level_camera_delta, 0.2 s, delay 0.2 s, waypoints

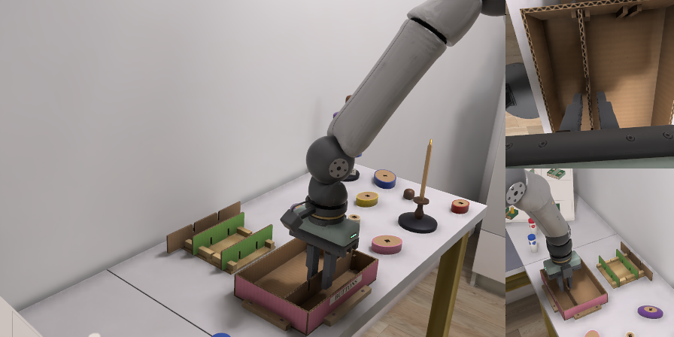R 136 567 855, 0 100 0, -76 0 65, 20. Camera 599, 1 39 92, 100 -3 0

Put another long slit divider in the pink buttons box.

R500470500500500500500
